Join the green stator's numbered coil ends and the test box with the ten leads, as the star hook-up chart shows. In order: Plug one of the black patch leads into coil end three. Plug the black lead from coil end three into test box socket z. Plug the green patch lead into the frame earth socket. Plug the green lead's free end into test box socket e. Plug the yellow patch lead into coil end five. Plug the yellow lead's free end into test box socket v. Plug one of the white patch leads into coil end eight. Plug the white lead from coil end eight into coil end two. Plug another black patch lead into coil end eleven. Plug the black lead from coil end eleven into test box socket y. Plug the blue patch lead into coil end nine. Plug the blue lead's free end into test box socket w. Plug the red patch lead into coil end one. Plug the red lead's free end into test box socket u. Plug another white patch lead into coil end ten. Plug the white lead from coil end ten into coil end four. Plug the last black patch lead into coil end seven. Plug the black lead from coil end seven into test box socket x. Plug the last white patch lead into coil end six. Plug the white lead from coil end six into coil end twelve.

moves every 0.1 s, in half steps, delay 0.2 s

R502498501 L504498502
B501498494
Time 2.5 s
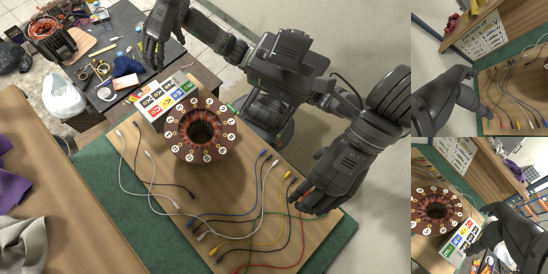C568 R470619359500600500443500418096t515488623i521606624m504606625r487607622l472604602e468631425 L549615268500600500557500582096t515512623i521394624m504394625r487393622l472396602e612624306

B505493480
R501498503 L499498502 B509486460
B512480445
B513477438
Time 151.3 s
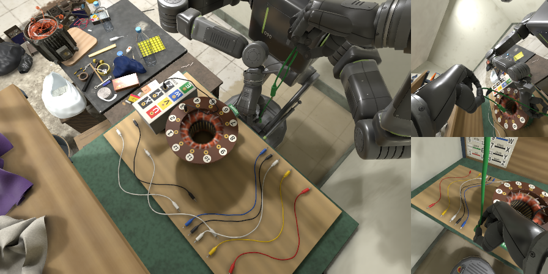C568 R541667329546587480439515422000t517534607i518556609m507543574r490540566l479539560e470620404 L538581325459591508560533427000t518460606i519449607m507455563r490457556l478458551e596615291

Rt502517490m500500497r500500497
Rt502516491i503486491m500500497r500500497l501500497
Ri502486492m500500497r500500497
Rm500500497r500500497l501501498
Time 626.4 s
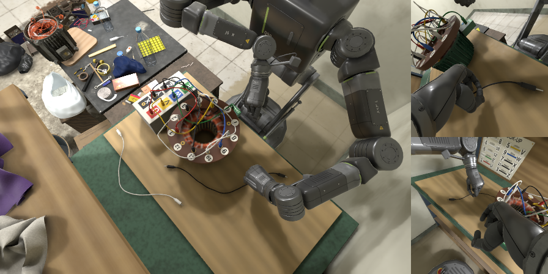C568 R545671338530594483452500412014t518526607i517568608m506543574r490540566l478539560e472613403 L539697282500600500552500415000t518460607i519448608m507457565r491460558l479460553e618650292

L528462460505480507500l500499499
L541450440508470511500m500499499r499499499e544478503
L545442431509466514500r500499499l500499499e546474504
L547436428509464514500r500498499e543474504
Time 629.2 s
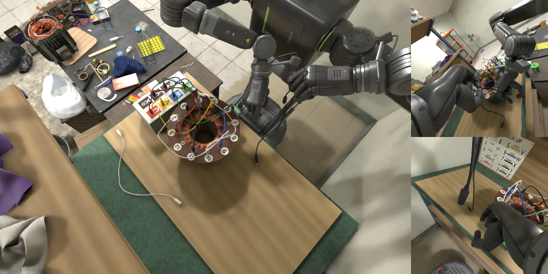C568 R546671338530594483452500412014t518526607i517568608m506543574r490540566l478539560e472613403 L554620327467594508591534478000t518460607i519448608m507455563r490457556l478458551e653628301

L499468502
L498470504
L498470504
L499468502
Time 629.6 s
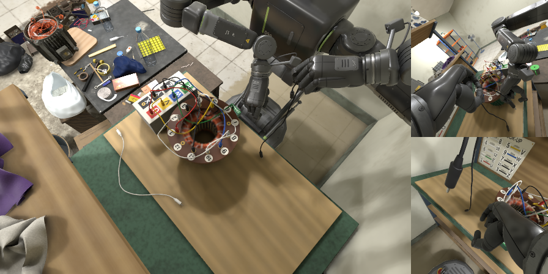C568 R546671338530594483452500412014t518526607i517568608m506543574r490540566l478539560e472613403 L554614327467594508591534478000t518460607i519448608m507455563r490457556l478458551e648628298

L499466502
L499452502e464480486
L498434504
L498416504
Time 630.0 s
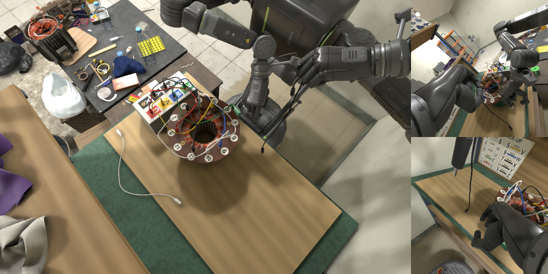C568 R546671338530594483452500412014t518526607i517568608m506543574r490540566l478539560e472613403 L554607327467594508591534478000t518460607i519448608m507455563r490457556l478458551e641627295

L498412504
L498416504
L500428504
L501456503
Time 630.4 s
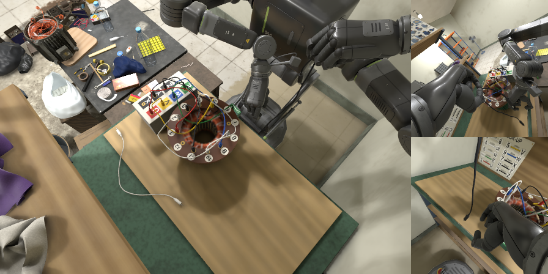C568 R545671338530594483452500412014t518526607i517568608m506543574r490540566l478539560e472613403 L554591327467594508591534478000t518460607i519448608m507455563r490457556l478458551e629619292

hold
hold
hold
hold
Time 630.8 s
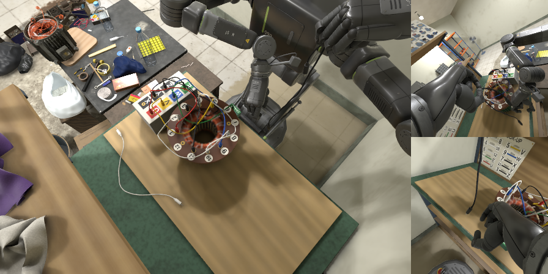C568 R546671338530594483452500412014t518526607i517568608m506543574r490540566l478539560e472613403 L554583327467594508591534478000t518460607i519448608m507455563r490457556l478458551e622613291

hold
hold
hold
hold
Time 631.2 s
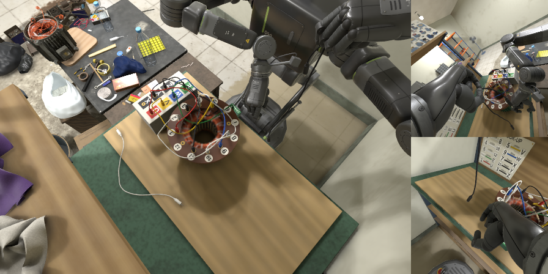C568 R545671338530594483452500412014t518526607i517568608m506543574r490540566l478539560e472613403 L554584327467594508591534478000t518460607i519448608m507455563r490457556l478458551e622613291

hold
hold
hold
hold
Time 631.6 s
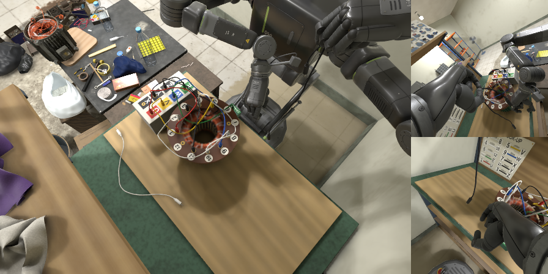C568 R546671338530594483452500412014t518526607i517568608m506543574r490540566l478539560e472613403 L554584327467594508591534478000t518460607i519448608m507455563r490457556l478458551e622613291

hold
hold
hold
hold
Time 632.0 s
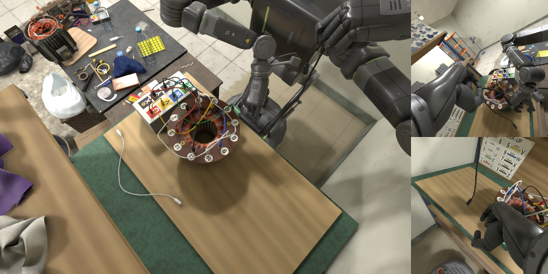C568 R546671338530594483452500412014t518526607i517568608m506543574r490540566l478539560e472613403 L554584327467594508591534478000t518460607i519448608m507455563r490457556l478458551e622613291

hold
hold
hold
hold
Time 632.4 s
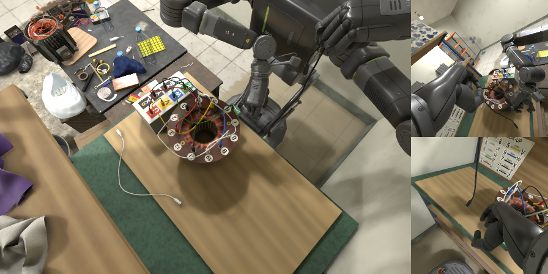C568 R546671338530594483452500412014t518526607i517568608m506543574r490540566l478539560e472613403 L554584327467594508591534478000t518460607i519448608m507455563r490457556l478458551e622613291

hold
hold
hold
hold
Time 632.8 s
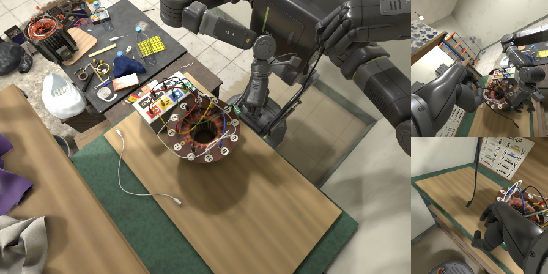C568 R546671338530594483452500412014t518526607i517568608m506543574r490540566l478539560e472613403 L554584327467594508591534478000t518460607i519448608m507455563r490457556l478458551e622613291

hold
hold
hold
hold
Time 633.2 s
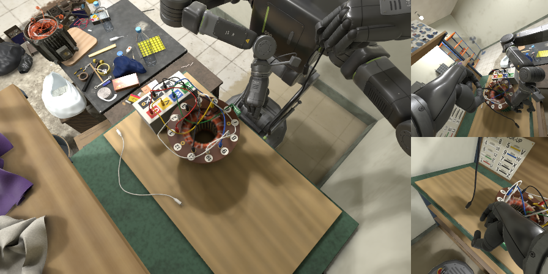C568 R546671338530594483452500412014t518526607i517568608m506543574r490540566l478539560e472613403 L554584327467594508591534478000t518460607i519448608m507455563r490457556l478458551e622613291

hold
hold
hold
hold
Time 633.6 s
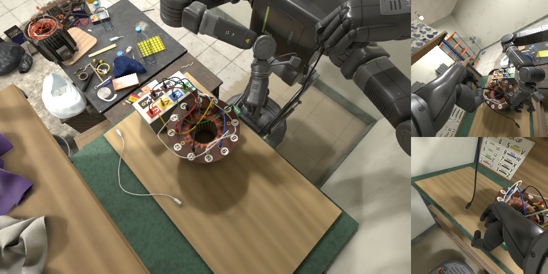C568 R546671338530594483452500412014t518526607i517568608m506543574r490540566l478539560e472613403 L554584327467594508591534478000t518460607i519448608m507455563r490457556l478458551e622613291

hold
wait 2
R491504477497496489500
R483512450492492480500
R476516433490490472500e476554519
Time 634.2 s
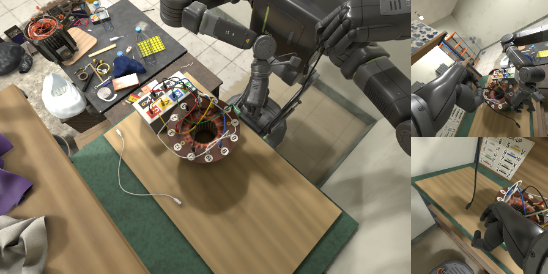C568 R546671338530594483452500412014t518526607i517568608m506543574r490540566l478539560e472613403 L554584327467594508591534478000t518460607i519448608m507455563r490457556l478458551e622613291

R483514430488488471500e485552512
R504504441489492478500e501538494
R528494460t500501500i500499500
R542486477497498496500t499502499i500496499m500500499r500500499
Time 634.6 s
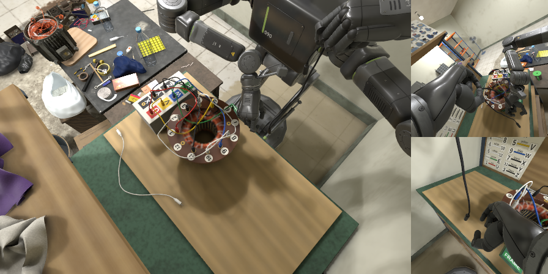C568 R543674324548585481459502409014t518526607i517568608m506543574r490540566l478539560e468624406 L554584327467594508591534478000t518460607i519448608m507455563r490457556l478458551e622613291

R536488487t500501500i500499500m500500499r499500500
R521492495t500503499i500496499r500500499l501500499
Rt500499500i500501500m500500501r500500501l501500500
R499496502t500499500m500500501
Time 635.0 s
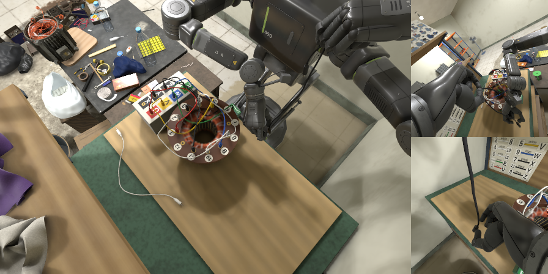C568 R549672319551584480460502408012t517528606i517566607m506543574r490540566l478539560e472625401 L555584326467594508591534478000t518460607i519448608m507455563r490457556l478458551e622613291

hold
hold
R502496505
R502496510
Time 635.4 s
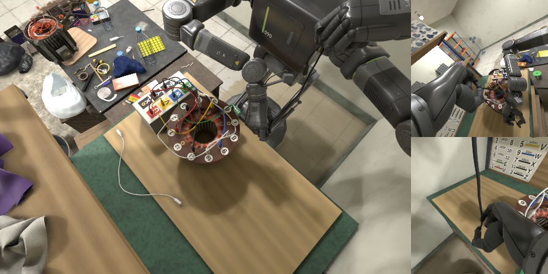C568 R550672319551584480460502408012t517528606i518566608m506543574r490540566l479539560e473625400 L554584327467594508591534478000t518460607i519448608m507455563r490457556l478458551e622613291

hold
hold
hold
hold
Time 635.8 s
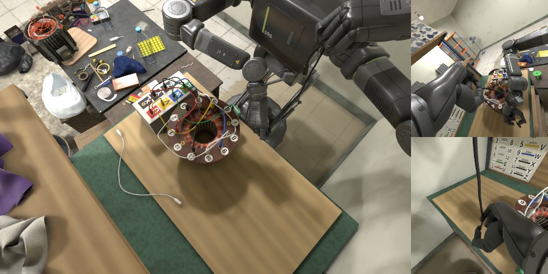C568 R550672320551584480460502408013t517527606i517567608m506543574r490540567l479539560e472624401 L554584327467594508591534478000t518460607i519448608m507455563r490457556l478458551e622613291

hold
hold
R501498503
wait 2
R502498505t500502500i500499500r500500499
R503498508t500505498i500495498m500500498r500500498l500500498
Rt500505500i500495500m500501500r500500499l499500500
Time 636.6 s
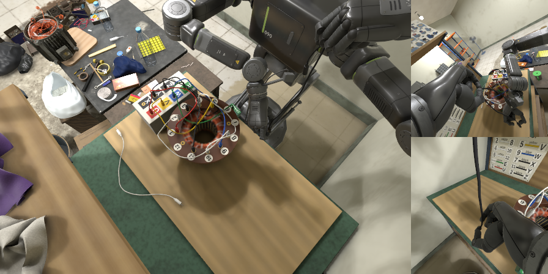C568 R551672320551584480460502408013t517527606i517567608m506543574r490540567l479539560e472624401 L554584327467594508591534478000t518460607i519448608m507455563r490457556l478458551e622613291

Rm500500501l500500501
Ri500496501m500500501r500500501l500500501
Rt500501500i500495500
Rt500502500
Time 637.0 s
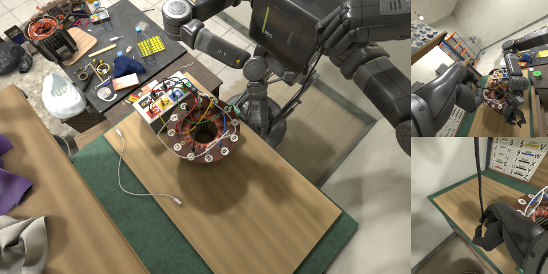C568 R551672321551584480460502408005t517532606i518562608m506543574r490540566l479539560e472625401 L554584327467594508591534478000t518460607i519448608m507455563r490457556l478458551e622613291

Rt500503500i500495500
Rt500503500i500495500
Rt500503500i500495500
Rt501503497i501496497m500500499r500500499
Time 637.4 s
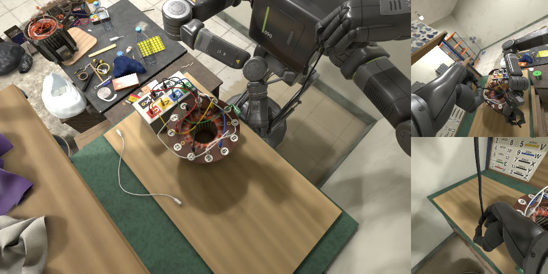C568 R551672321551584480460502408001t517534607i518557609m506543574r490540566l478539560e472625401 L554584327467594508591534478000t518460607i519448608m507455563r490457556l478458551e622613291

Rt501510494i502490493m500500497r500500497l501500497
Rt502516490i503485489m500500497
Rt502517490m500500497r500500497
Rt502519489i504484489m500500497r500500497l501500497
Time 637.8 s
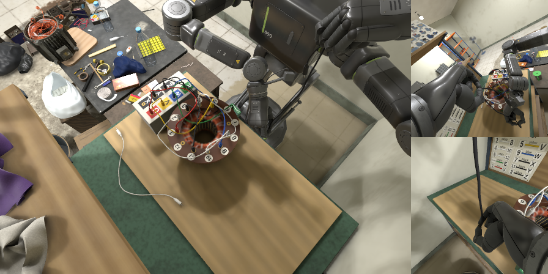C568 R551672321551584480460502408001t518534607i519556608m506543572r490540564l479539558e472625401 L554584327467594508591534478000t518460607i519448608m507455563r490457556l478458551e622613291

Rm500500497
Rm500500497r500500497
Rm500500497r500500497l500500498
R499494502 L502498501500496500500
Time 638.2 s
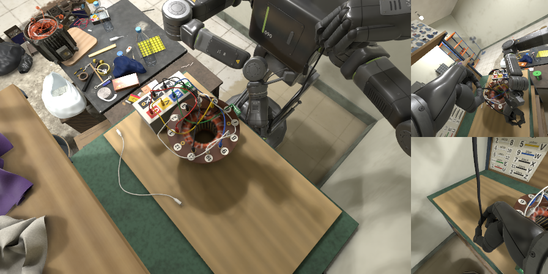C568 R551672321551584480460502408001t518534607i519556608m506543568r490540561l479539555e472625401 L554584327467594508591534478000t518460607i519448608m507455563r490457556l478458551e622613291

R496470503499502502500m500500497r500501498l500501498 L513496489507486499500
R491440504501502503500e502450505 L525492475513474498500
R488414505503502506500 L529478466515468497500
R484398505505502507500t502519488i503484490m500501498r499501499l500501499 L530466464517466498500
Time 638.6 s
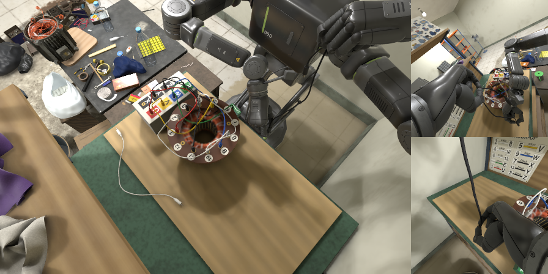C568 R550668321550584479460502409001t518534607i519556608m506543565r490540558l479540553e472623401 L556583325467594509593534485000t518460607i519448608m507455563r490457556l478458551e624613291

R480392508505502507500 L522458466517466498500
R470396509505502507500 L512464468516466495500
R447416511506504510500i503484489m500501500r500501499l500501499 L489484474516466495500
R422442515508504511500e485462542 L465510477515466497500e504496502
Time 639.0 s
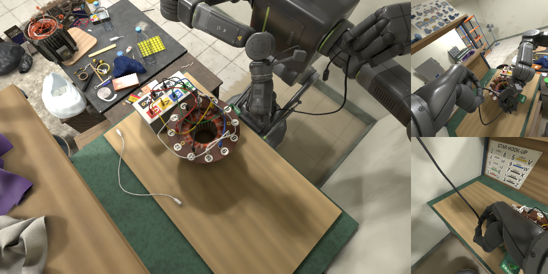C568 R547648321546587481458503409001t518534607i519556609m506544563r490541557l479541552e473609404 L561577317466593512594533511000t518460607i519448608m507455563r490457556l478458551e628610293

R403470517510504512500e478476547 L446536478515466497500
R398490519510504512500 L438552481515466497500
R399514520509506514500 L426554495515466497500
R412534517509506514500 L424550507515466497500
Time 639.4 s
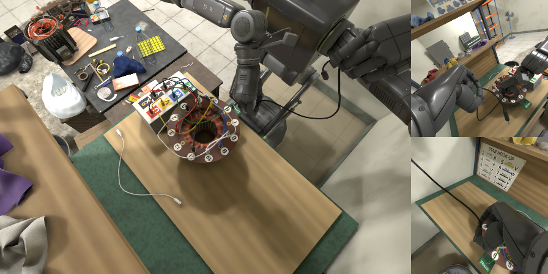C568 R530638324538591485455504411001t517534607i518556609m506545563r490542556l478542551e470601412 L554581312465593515589527537000t518460607i519448608m507455563r490457556l478458551e627609293

R444564511508504511500 L444566511515466497500
R477586506507502508500 L476584508515468497500
R499584502503502506500e496532486 L499584502510478498500
R504564500e496522491 L506566501
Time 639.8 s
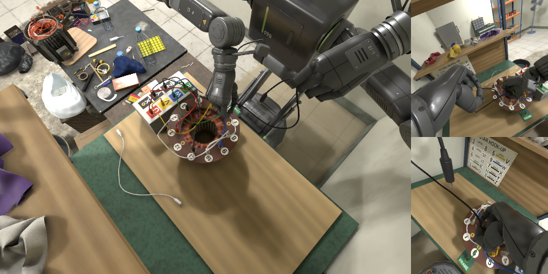C568 R514648327531595490452506413002t517534607i518556609m506545563r490542556l478542551e465604418 L541594312464592517578519560000t518460607i519448608m507455563r490457556l478458551e624611292

R504536502 L504536505
R500514504 L500512504
L497498505
hold
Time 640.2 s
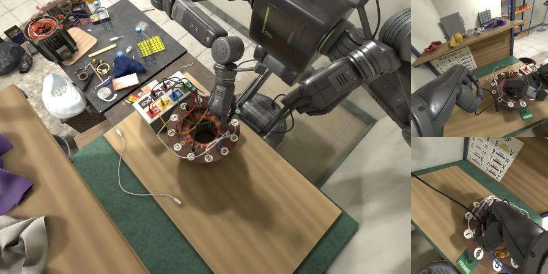C568 R515660326528595491451506413002t517534607i518556609m506545563r490542556l478542551e464610416 L541606312463591517573517566000t518460607i519448608m507455563r490457556l478458551e630618292

hold
hold
hold
hold
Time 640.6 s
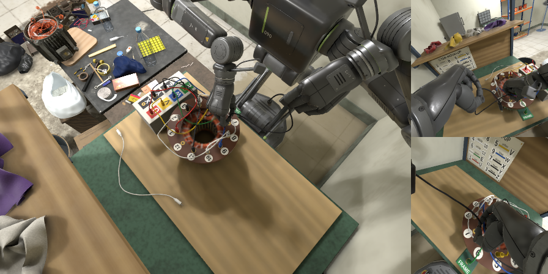C568 R515660327528595490451506413002t517534607i518556609m506545563r490542556l478542551e464610416 L541606312463591517574517566000t518460607i519448608m507455563r490457556l478458551e630618292

hold
hold
hold
hold
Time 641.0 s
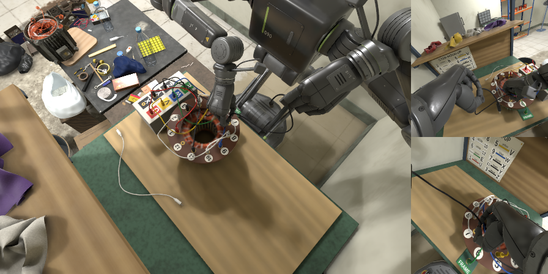C568 R515660327528595490451506413002t517534607i518556609m506545563r490542556l478542551e464610416 L541606312463591517573517566000t518460607i519448608m507455563r490457556l478458551e630618292

hold
hold
hold
hold
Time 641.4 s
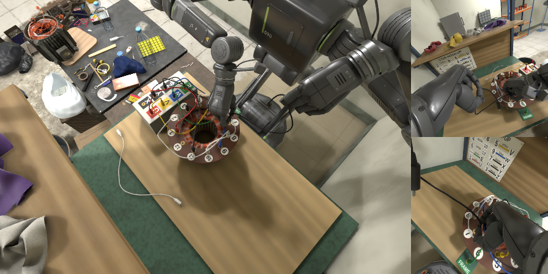C568 R515660327528595490451506413002t517534607i518556609m506545563r490542556l478542551e464610416 L541606312463591517574517566000t518460607i519448608m507455563r490457556l478458551e630618292

hold
hold
hold
R501506503497500501500
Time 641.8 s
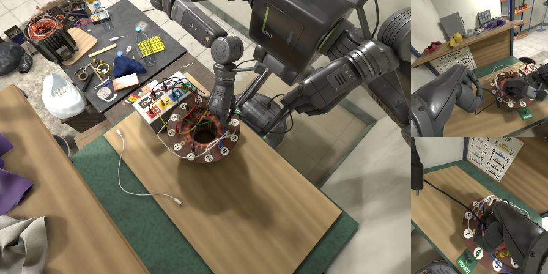C568 R515660327528595490451506413002t517534607i518556609m506545563r490542556l478542551e464610416 L541606312463591517574517566000t518460607i519448608m507455563r490457556l478458551e630618292

R499512502496500500500
R498516504496500498500
R498514504
hold
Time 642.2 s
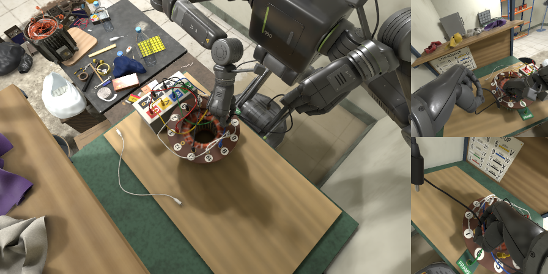C568 R515661326528595489451504413002t517534607i518556609m506545563r490542556l478542551e464611417 L541606312463591517574517566000t518460607i519448608m507455563r490457556l478458551e630618292

hold
Ri504483489r500501499
hold
R500502504t503522486i505480486r500501500
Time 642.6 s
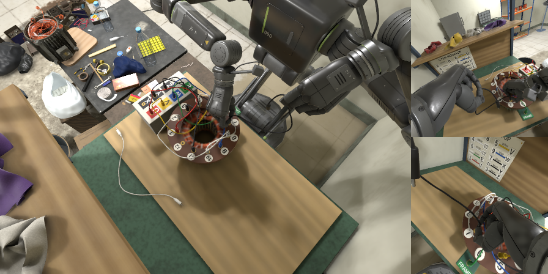C568 R514663326529595488451504413001t517534607i518556609m506545563r490542556l478542551e463612417 L541606312463591517574517566000t518460607i519448608m507455563r490457556l478458551e630618292

R500508504t504527480i506476480
R500514504t504528479i506475479
R500518504
R502518505
R502522505i506474479
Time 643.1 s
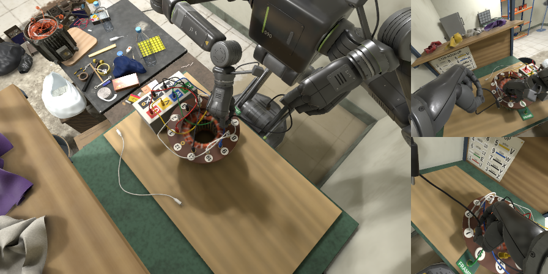C568 R514664327529595488451504413001t518535607i519556608m506545563r490543556l478542551e463613417 L541606312463591517574517566000t518460607i519448608m507455563r490457556l478458551e630618292

R501524507
R502524505
hold
hold
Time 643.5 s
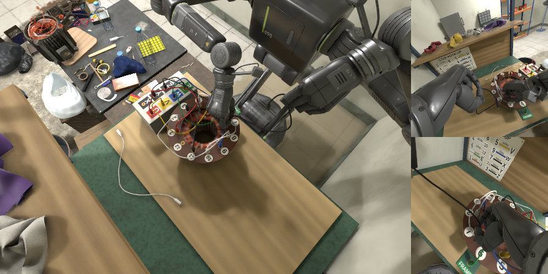C568 R514666327529595488451503413001t518535607i519556608m506545563r490543556l478542551e463614417 L541606312463591517574517566000t518460607i519448608m507455563r490457556l478458551e630618292

R501504503
R500494500
R500492500500500500500
Rt504529478
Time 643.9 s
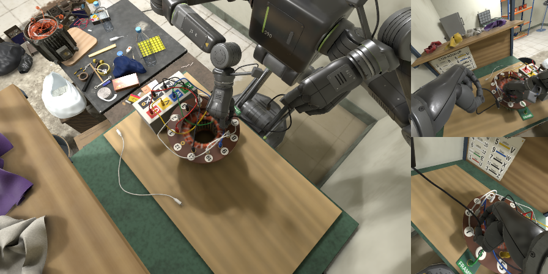C568 R514665327529595488451504413001t518535607i519556608m506545563r490543556l478542551e463614417 L541606312463591517574517566000t518460607i519448608m507455563r490457556l478458551e630618292

Ri506473478
hold
Rt505529477i507472476
R501498503
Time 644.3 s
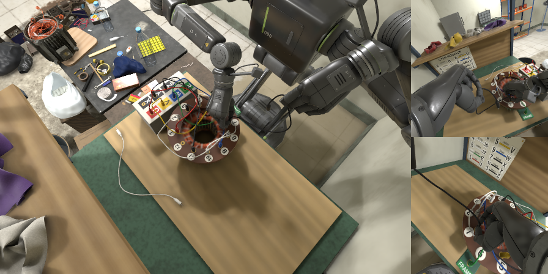C568 R514665327529595488451504413000t517536608i519556610m506545563r490543556l478542551e463614417 L541606312463591517573517566000t518460607i519448608m507455563r490457556l478458551e630618292

R501500503i507473477
Rt503523485i505479483m500499502r500499502l500499501
Rt502509493i502493493m500500506r500496504l501499503
Rt501497499i500505498m500499510r500498508l501498507
Rt500494500i499507498m500499508r500499507l500499504
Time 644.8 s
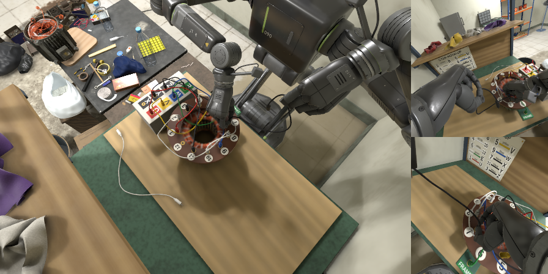C568 R514665327529595488451504413000t517536608i518556610m506545563r490543556l478542551e463614417 L541606312463591517574517566000t518460607i519448608m507455563r490457556l478458551e630618292

Ri499508499r500500505l500499502
Rt500496499i499504500m500500502l500500502
Rt500500499r500500502
Ri500499501r500500501
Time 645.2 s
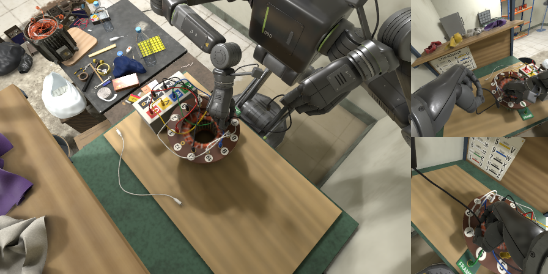C568 R515665327529595488451504413007t518531608i518563607m506543573r490540565l478540556e463614417 L541606312463591517573517566000t518460607i519448608m507455563r490457556l478458551e630618292

Rl500500501
R499494502
R501476503e504480502
R501456503l500499501
R500444504
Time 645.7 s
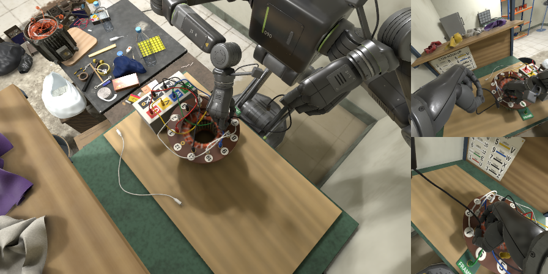C568 R514665327529595488451504413008t518531607i518563608m506544574r490540566l478540559e463614417 L541606312463591517574517566000t518460607i519448608m507455563r490457556l478458551e630618292

R497442505t500497500i500503500
R495444504l501500500
R494452503
R496470503
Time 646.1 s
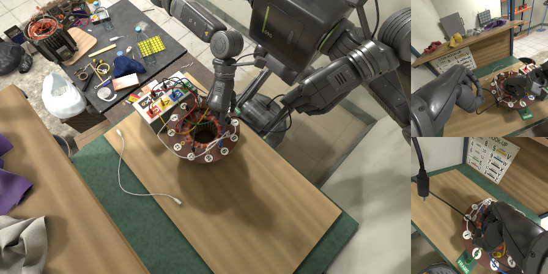C568 R514654327529595488451504413009t518530607i518564608m506544574r490540566l478539560e464608418 L541606312463591517574517566000t518460607i519448608m507455563r490457556l478458551e630617292

hold
hold
hold
R476484512t500499500
R449470520t499498500i499501500 L495498504
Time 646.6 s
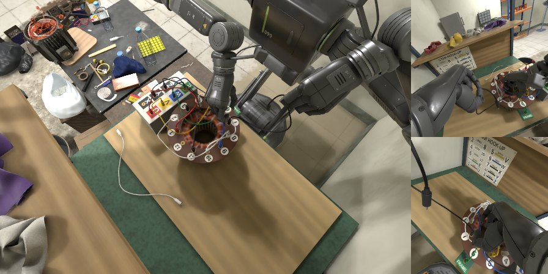C568 R514649327529595488451504413012t518528607i518566608m506544574r490540566l479539559e464606419 L541606312463591517574517566000t518460607i519448608m507455563r490457556l478458551e630617292

R421460531e479492557 L473500513
R408462538500498500500t500499500 L447506524
R401470547498496499500 L421510535
R403484555498496499500 L406512537
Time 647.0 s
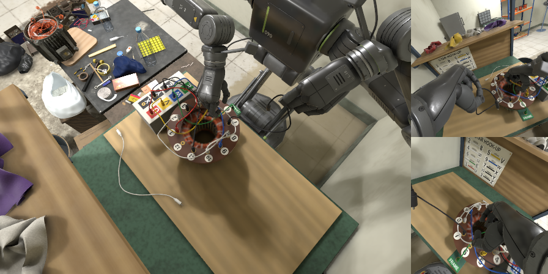C568 R505645330529595488451504413014t517527607i517567608m506544574r490540566l479539559e461605425 L540606312463591517573517566000t518460607i519448608m507455563r490457556l478458551e628617292

R403494560498496499500 L398514539e408484495
R407498562497494501500 L400514540e409482502
R408500563496494500500 L402512541e409484506
R408500564496494500500 L402512541e405486513
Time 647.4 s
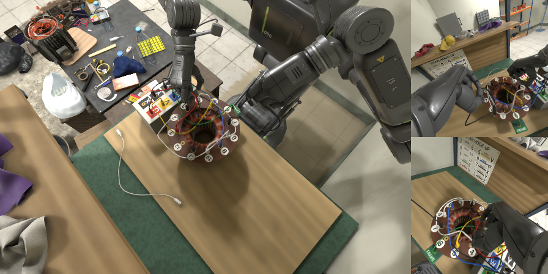C568 R485641340530595488453503412014t517526607i517567608m506544574r490540566l479539559e456609442 L521609319464592517574517565000t518460607i519448608m507455563r490457556l478458551e611614290

R406500563496494498500 L400514540
R410504559498494499500e499522558 L401516538
R424498550498494499500 L401512538
R443500540 L404514538
